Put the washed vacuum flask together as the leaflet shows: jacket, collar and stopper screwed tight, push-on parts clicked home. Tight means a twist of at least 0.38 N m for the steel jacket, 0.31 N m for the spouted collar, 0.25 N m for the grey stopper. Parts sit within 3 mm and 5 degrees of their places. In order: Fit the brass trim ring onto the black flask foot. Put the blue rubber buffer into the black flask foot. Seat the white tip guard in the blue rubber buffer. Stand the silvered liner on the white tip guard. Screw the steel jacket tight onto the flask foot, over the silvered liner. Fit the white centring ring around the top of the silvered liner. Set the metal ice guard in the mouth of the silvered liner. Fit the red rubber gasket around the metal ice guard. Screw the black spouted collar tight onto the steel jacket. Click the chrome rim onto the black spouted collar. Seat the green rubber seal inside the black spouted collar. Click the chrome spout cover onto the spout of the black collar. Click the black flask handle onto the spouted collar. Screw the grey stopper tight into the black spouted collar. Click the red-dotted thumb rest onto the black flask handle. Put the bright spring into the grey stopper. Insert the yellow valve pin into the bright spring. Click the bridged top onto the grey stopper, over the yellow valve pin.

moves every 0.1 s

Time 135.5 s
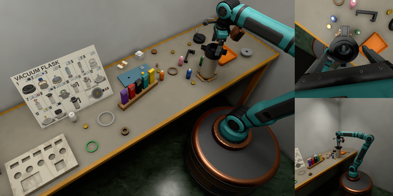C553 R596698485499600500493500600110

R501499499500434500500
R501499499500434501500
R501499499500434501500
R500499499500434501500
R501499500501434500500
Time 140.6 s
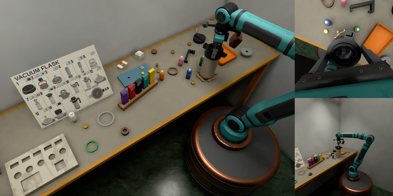C553 R596705485499600501528500596110

hold
R500499500
hold
hold
hold
R500495499
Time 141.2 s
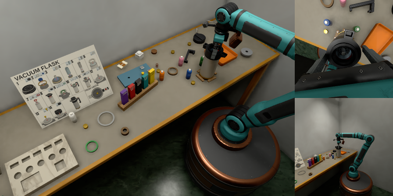C553 R596705485499600501529500596110

R500489499
R498478498
R495469496500498500500
R484466491500494500500
R473470484500490500500
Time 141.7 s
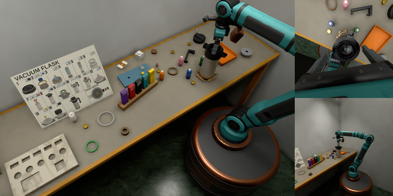C553 R593694483499600501525499597110

R458483477500485500500
R449495471499481500497
R442504468499478500500
R440507467499477500500
R440507466500477500500
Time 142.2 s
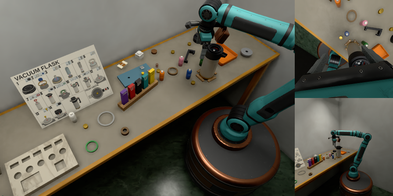C553 R570693471500600501495499600107

R440507466499477501500
R440507465499477501500
R441507466499478501500
R441508466499478501500
R441509466499478501500
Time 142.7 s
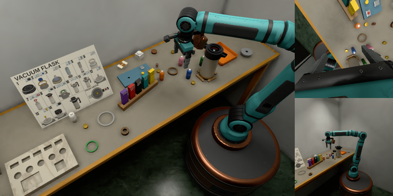C553 R543696456500600500462500592107

R441510466499477501500
R441511466500477501500
R441513467500477501500
R442514467500478500500
R442516468499478500500
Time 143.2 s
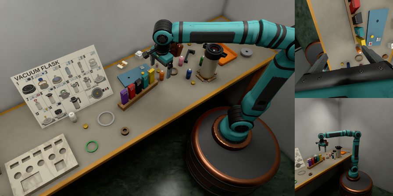C553 R517701442500600501433500574107

R443517468499479500500
R443519468499479501500
R444520468499479501500
R444521468500478501500
R444521469500478501500
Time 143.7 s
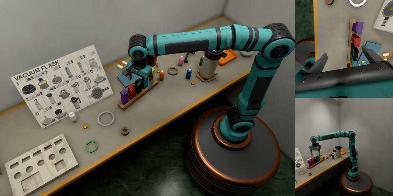C553 R491710428500600500412500548107

R444522468500479501500
R444521469499479501500
R444522469499479501500
R444521469500479501500
R445522469500479501500
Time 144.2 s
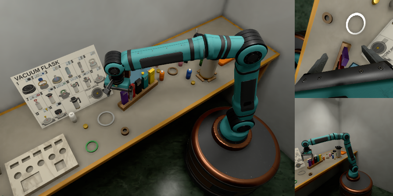C553 R466720414500600500402500517107

R446523470500479500500
R453530474499481500500
R462536479500485500500
R477540486500491501500
R488539492
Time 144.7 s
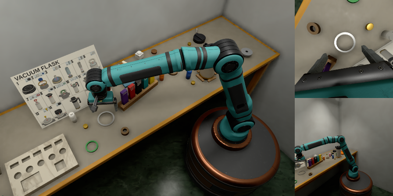C553 R448735404501600501400501494107

R496530498
R500520500
R501508500
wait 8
R502498500
hold
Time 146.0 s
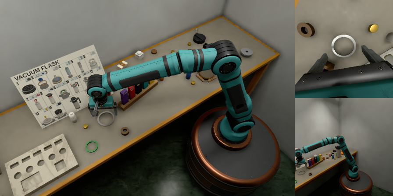C553 R448742404500600500400500494107

hold
hold
R501504500
R501510499
R501518499
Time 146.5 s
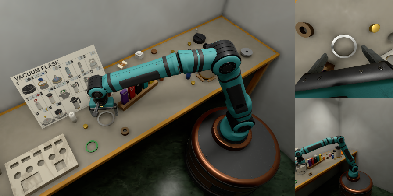C553 R448745404500600500400500494107

R501522498
R501521499
R502517499
R502509500
hold
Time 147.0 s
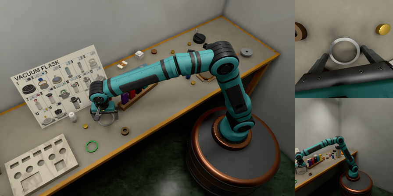C553 R448753404500600500400500494107

hold
R501499499500500500460
R500499499500500500460
R500499499500500500460
R501499500500499500490
